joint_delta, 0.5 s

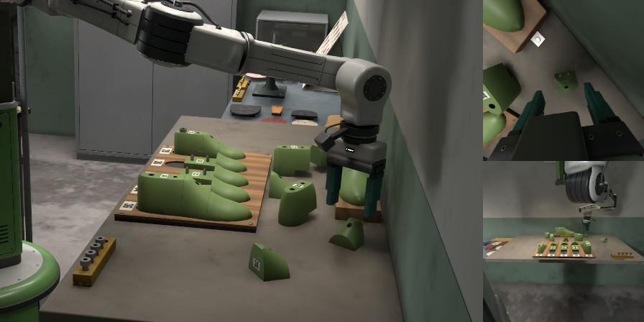R joints -4 81 -99 69 86 -78 -28, 880 340 77, -1 0 -100, 98 19 -1, 70. Torso joints 475. Base. Camera 1746 -655 566, -73 61 -31, 63 78 5

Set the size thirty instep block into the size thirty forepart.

R490480494475482517486500 B500500500
